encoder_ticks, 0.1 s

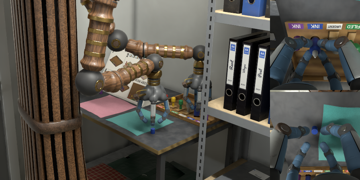R joints -10 -19 -13 113 -4 -94 -36, 356 -94 71, 0 0 -100, 52 85 0, 45, tips 0 -32 179, 32 0 179, 0 33 179, -33 0 178. L joints -20 25 -13 64 6 -87 0, 644 -63 74, 0 -2 -100, -85 52 -1, 24, tips 0 22 179, 22 0 179, 0 -22 179, -23 0 179. Torso joints 604. Base. Camera -583 -1586 841, 46 82 -33, 87 -49 1
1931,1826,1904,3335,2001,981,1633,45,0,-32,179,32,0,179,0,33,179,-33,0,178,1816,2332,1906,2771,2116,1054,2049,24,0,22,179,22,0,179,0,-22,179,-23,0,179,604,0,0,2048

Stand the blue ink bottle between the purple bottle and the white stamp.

1931,1826,1904,3336,2001,981,1633,45,0,-32,179,33,0,179,0,33,179,-33,0,179,1812,2330,1901,2771,2106,1062,2057,9,0,14,175,12,-1,174,-1,-10,173,-12,1,173,604,0,0,2048
